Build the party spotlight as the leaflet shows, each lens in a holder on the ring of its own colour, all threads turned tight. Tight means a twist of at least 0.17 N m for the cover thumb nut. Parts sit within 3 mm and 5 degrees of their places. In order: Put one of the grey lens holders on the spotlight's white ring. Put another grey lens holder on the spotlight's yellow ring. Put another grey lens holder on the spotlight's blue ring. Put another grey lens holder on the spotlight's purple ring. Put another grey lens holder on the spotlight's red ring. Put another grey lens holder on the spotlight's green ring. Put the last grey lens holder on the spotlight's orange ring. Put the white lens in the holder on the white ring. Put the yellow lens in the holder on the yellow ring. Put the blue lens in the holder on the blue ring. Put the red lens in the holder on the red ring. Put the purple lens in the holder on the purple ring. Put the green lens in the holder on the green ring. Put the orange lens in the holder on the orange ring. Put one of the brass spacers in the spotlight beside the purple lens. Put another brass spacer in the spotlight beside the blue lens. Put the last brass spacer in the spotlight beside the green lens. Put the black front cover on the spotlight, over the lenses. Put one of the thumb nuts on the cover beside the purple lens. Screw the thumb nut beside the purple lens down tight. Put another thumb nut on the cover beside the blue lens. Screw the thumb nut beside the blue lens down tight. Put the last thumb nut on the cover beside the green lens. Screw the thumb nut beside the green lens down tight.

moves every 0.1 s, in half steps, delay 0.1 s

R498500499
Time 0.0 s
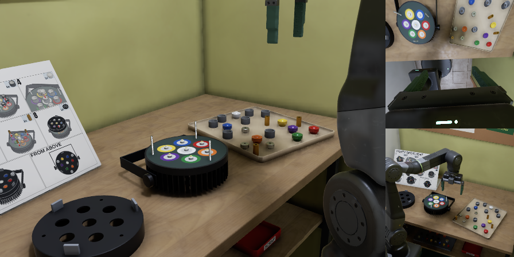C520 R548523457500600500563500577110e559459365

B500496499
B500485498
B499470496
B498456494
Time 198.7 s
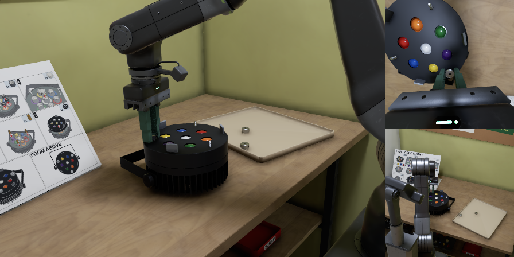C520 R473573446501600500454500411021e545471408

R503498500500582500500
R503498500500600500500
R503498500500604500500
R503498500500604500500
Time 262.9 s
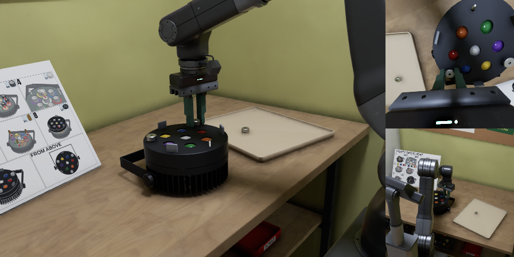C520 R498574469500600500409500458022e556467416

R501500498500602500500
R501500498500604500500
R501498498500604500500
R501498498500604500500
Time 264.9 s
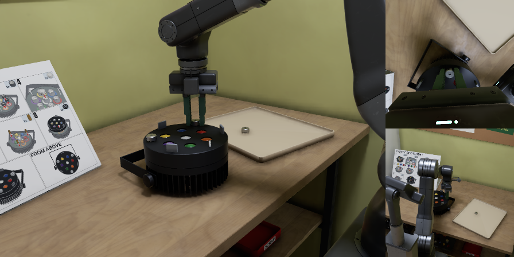C520 R498574469500600500594500465022e556467416

R501498498500604500500
R501498498499604502500
R501498498502604501500
R501498498502602501500
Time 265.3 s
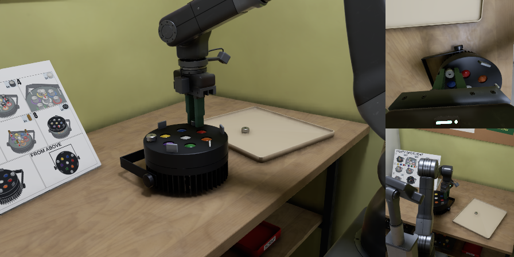C520 R498574469501600500541500409022e556467416

R501498498502602501500
R501498498502604501500
R501498498502580501500
R501498498502538501500
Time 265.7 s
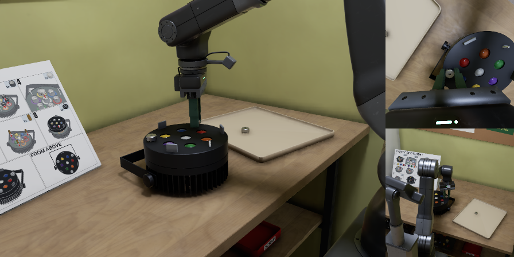C520 R498574469501600500471500404022e556467416

hold
hold
R501498498500500500500
hold
R501498498500500500510
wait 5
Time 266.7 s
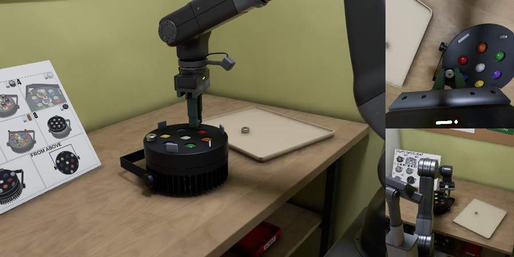C520 R498574469500600500467500406022e556467416

hold
hold
R501498498500492500500
R501500498500478500500
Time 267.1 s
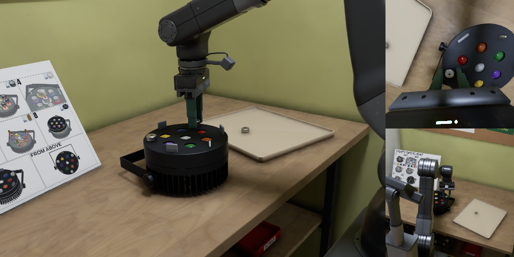C520 R497574469501600500469500405032e556467416

R503500500500450500500
R503500500500418500500
R503498500500398500500
R501498498500392500500
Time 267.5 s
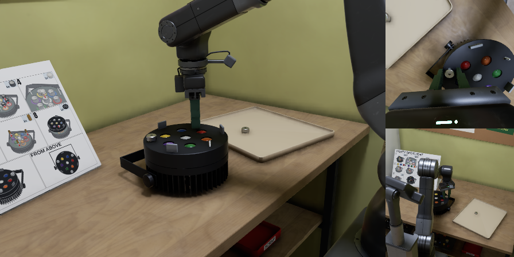C520 R498574469500600500524500403032e556467416

R501498498500392500500
R501498498500392500500
R503498500500392500500
R503500500500392500500
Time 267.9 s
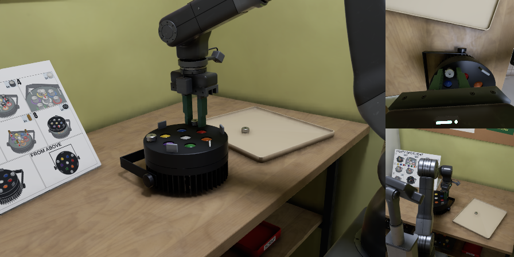C520 R498574469500600501588500452032e556467415

R501500498500392500500
R501498498498392499500
R501498498498392499500
R503500500500392500500
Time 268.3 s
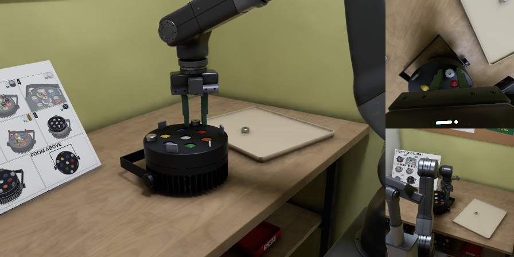C520 R498574469500600500595500531032e556467416

R503498500500392500500
R501498498500392500500
R501498498500392500500
R501500498500392500500
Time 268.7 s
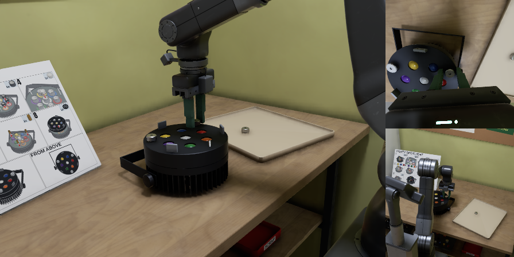C520 R498574469500600500542500591032e556467416

R503498500500392500500
R503498500500392500500
R501498498500392500500
R501500498500392500500
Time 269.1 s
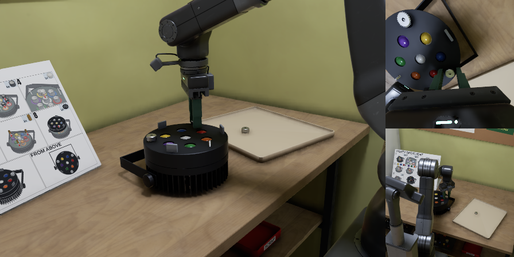C520 R498574469500600500462500592032e556467416

R500500500500392500500
R502498501500392500500
R503498500502392501500
R501498498502392501500
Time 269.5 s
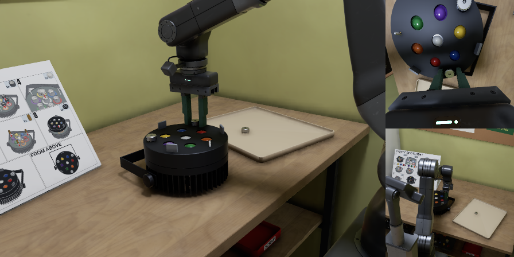C520 R498574469500600500406500535032e556467416

R501498498500392500500
R501500498500392500500
R503500500500392500500
R503498500500392500500
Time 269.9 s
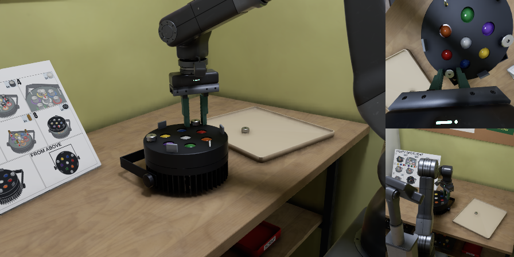C520 R498574469500600500411500455032e556467416

R501498498500416500500
R501498498500460500500
hold
hold
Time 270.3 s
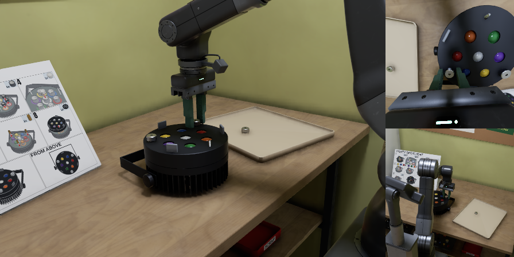C520 R498574469500600500434500425032e556467416

hold
hold
R501500498500500500468
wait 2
R501498498
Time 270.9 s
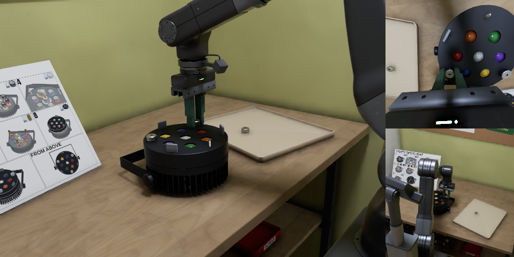C520 R498574469500600500434500425022e556467416

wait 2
R501498498500524500500
R501498498500564500500
R501498498502594501500
R501498498502602501500
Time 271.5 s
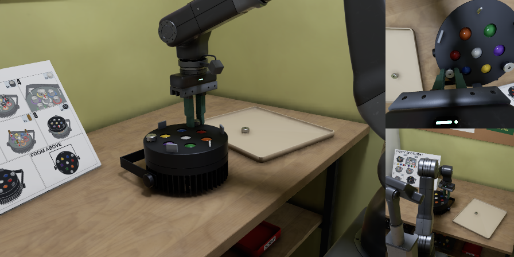C520 R498574469500600500414500450022e556467416

R501498498500602500500
R501498498500604500500
R501498498500604500500
R501498498502604501500
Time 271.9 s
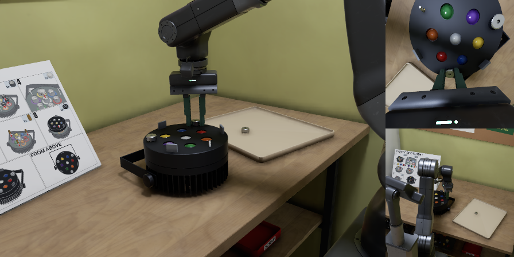C520 R498574469501600500403500526022e556467416

R501498498502604501500
R501498498500604500500
R501498498499604502500
R501498498502602501500
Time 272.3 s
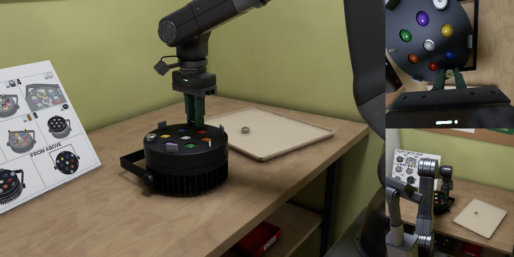C520 R498574469501600500450500587022e556467416

R501498498502602501500
R501498498502604501500
R501498498502604501500
R501498498502604501500
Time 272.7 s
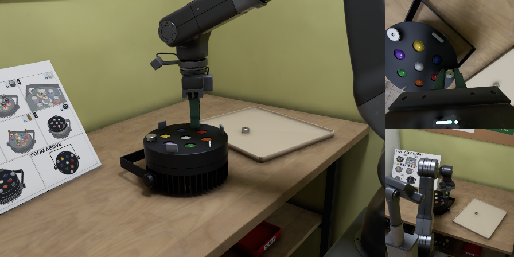C520 R498574469500600500526500597022e556467416

R501498498502604501500
R501498498500604500500
R501496498500604500500
R501496498502602501500
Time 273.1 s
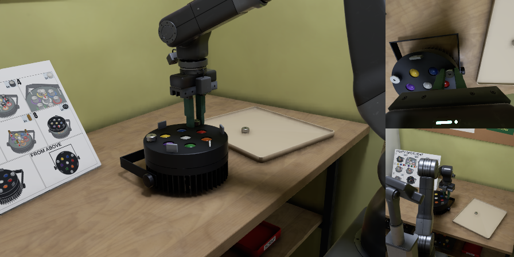C520 R498574469500600500587499550022e556467416

R501496498502602501500
R501496498500604500500
R501496498499604502500
R501496498500604503500
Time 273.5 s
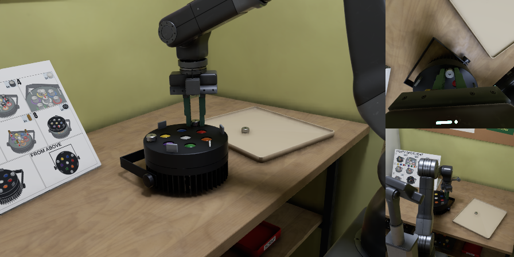C520 R498574469501600500597500474022e556467416

R501496498502604501500
R501496498500606500500
R501498498500606500500
R503498500502604501500
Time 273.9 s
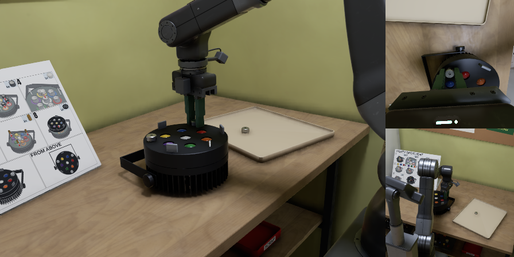C520 R497574469501600500550500413022e556467416

R503498500502604501500
R501498498500606500500
R501498498500584500500
R502498497500540500500
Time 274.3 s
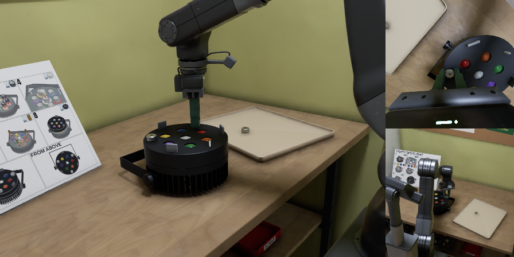C520 R497574469500600500477500403022e556467416

hold
hold
R502498497500502500511
hold
hold
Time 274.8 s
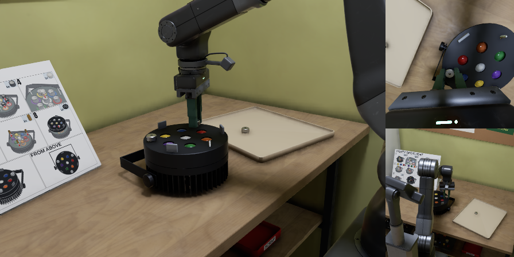C520 R497574469500600500467500405022e556467416

hold
hold
hold
R502496501
R503474502
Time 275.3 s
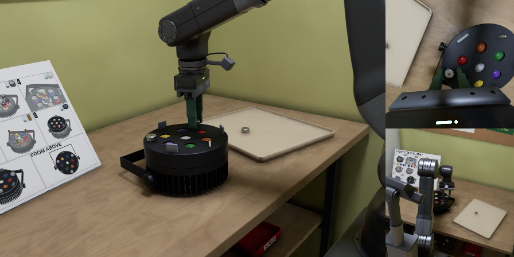C520 R498574469501600500467500406033e556467416

R505454504500498500500
R511456511502488501500
R519472521500474500500
R521486525500466500500
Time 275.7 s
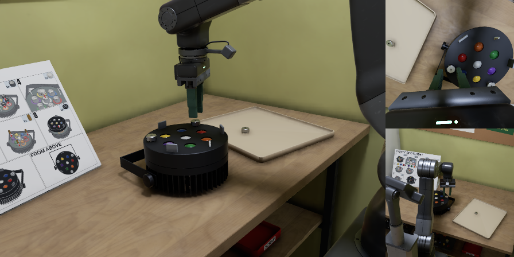C520 R499566471500600501473501404033e560466415

R522492527500464500500
R525496527500462500500
R525498530500462500500
R525500530500462500500
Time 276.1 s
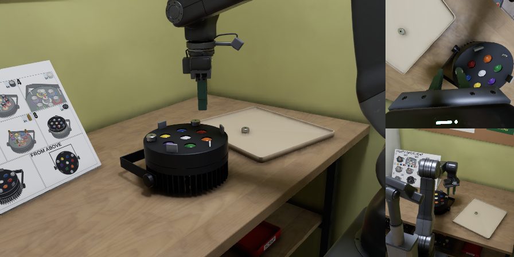C520 R504565477500600500501500400033e561466417

R525500530500462500500
R526500528500462500500
R525498530500462500500
R525500530500462500500
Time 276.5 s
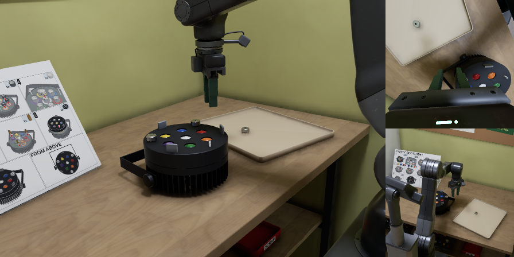C520 R509565484500600500530500405033e562466420

R525502530501462498500
R523504529501462498500
R525504527500462500500
R525506527500462500500
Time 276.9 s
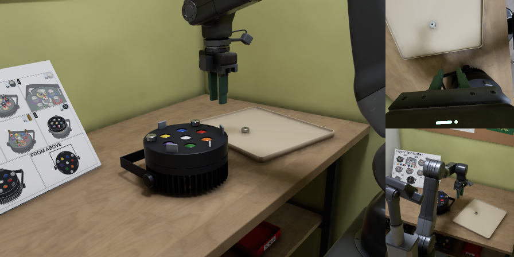C520 R514566491500600500556500417033e563467423

R523506529500462500500
R523508529500462500500
R525510527502462501500
R525510527502462501500
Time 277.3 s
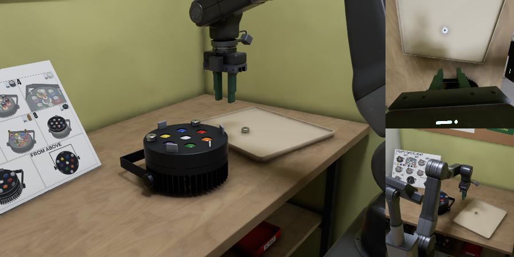C520 R519568497500600500578500437033e563468427

R523512526500462500500
R522514527501462498500
R522514527501462498500
R523514526500462500500
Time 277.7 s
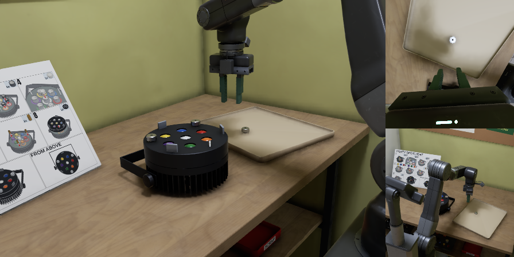C520 R524571504500600500593500463033e563470431

R523516526500462500500
R521518525500462500500
R521518525500462500500
R521516525502462501500
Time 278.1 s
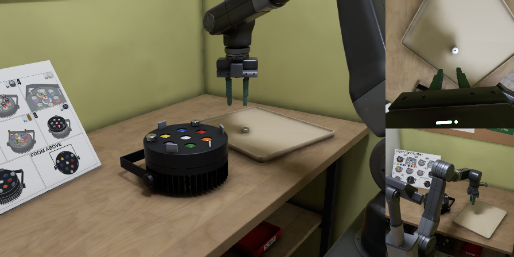C520 R529575510500600500600500491033e562472436

R520514523503464500500
R518514519501464498500
R514518514500468500500
R511530511500480500500
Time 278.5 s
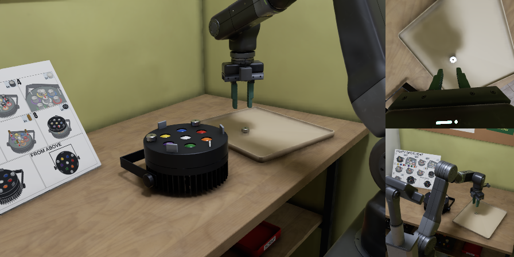C520 R533578515500600500598500519033e562474440

R510540510
R506530505
R503512500
R502502497
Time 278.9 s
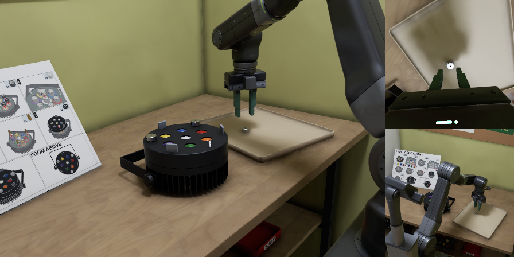C520 R534585517500600500597500525033e561476444

R501500498
hold
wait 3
R500496497
hold
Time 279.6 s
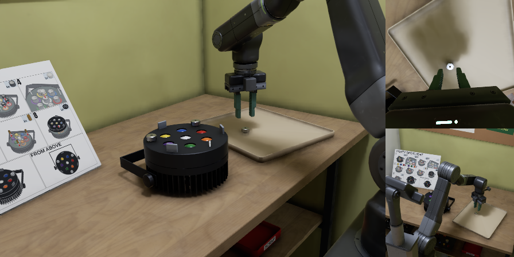C520 R534585517500600500597500524033e561476444

hold
hold
R501512498
R501526498
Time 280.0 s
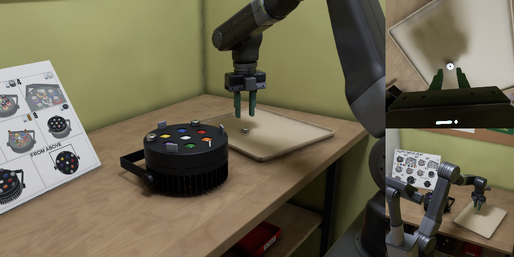C520 R534586517500600500597500524033e561476444

R502532497
R502534497
R502534497
R502530497
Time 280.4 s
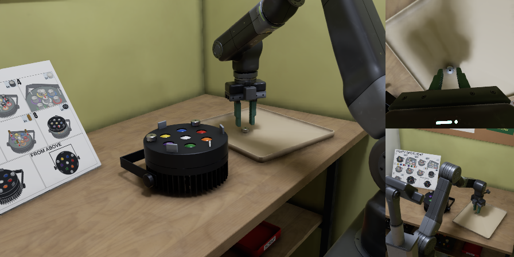C520 R534594517500600500597500524033e559479447

R501520498
R501510498
hold
hold
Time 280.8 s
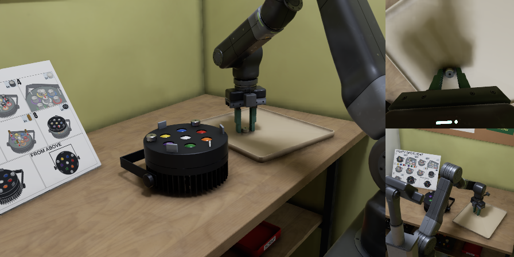C520 R535597517500600500597500524033e558480449

R500498497500498500467
hold
hold
hold
hold
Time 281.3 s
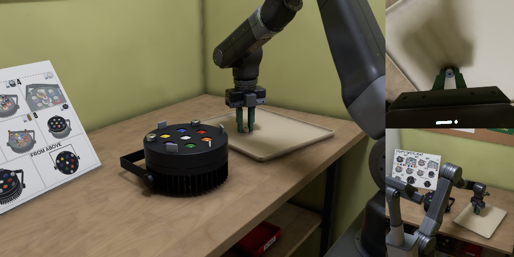C520 R534597517500600500597500525022e558480449

hold
R501496498
R501476498
R501452496
R497432488500498500500
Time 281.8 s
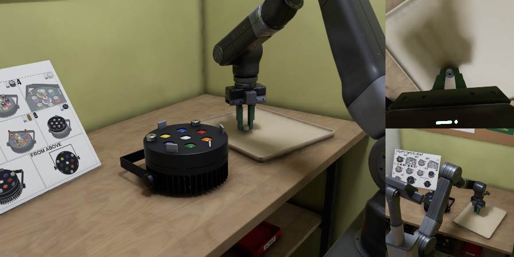C520 R535592516500600500597500525022e559478446

R491422475500492500500
R485432458500480500500
R481450444500470500500
R477462436500464500500
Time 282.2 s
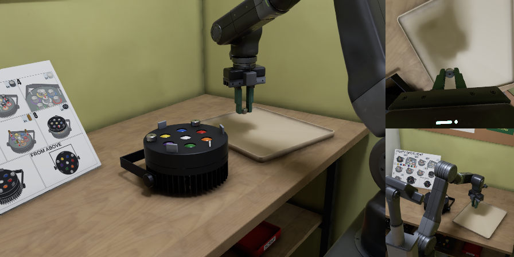C520 R532578508500600501592500538022e563471435

R475464432500464500500
R475464429500464500500
R476464427498464499500
R476466427498464499500
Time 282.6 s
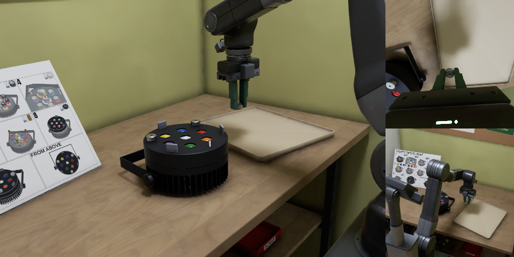C520 R526570493500600501578499562022e566466423

R475468429499464502500
R475472429499464502500
R475476429500464500500
R474480426500464500500
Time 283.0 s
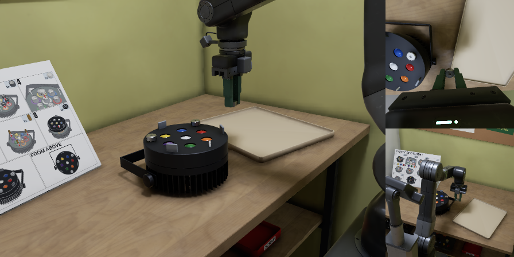C520 R520564478500600501558499581022e571463413

R474486423498464499500
R472492422498464499500
R472496422499464502500
R472498422499464502500
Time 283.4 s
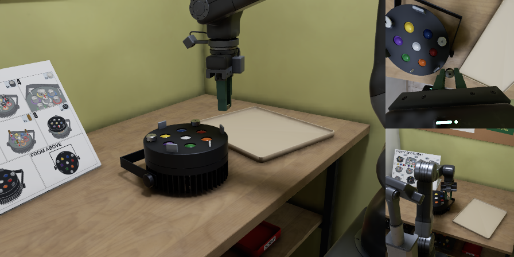C520 R514562461500600501533499594022e574461405

R472500422500464500500
R471500421500464500500
R474500423497464500500
R478502437497468500500
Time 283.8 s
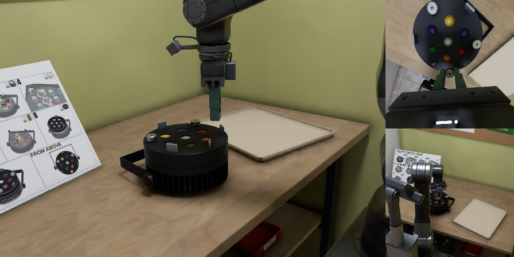C520 R508563444500600501506499600022e577460400

R482508452499474502500
R489522469499486502500
R494532482
R498526493500500500500
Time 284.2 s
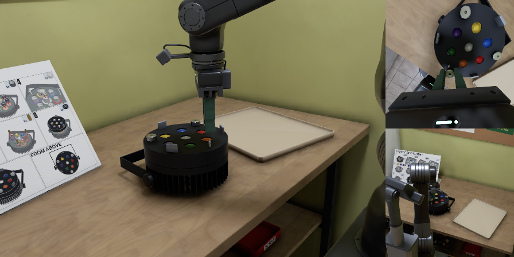C520 R505567436500600500494500600022e575460400

R501512498
hold
R500500500
hold
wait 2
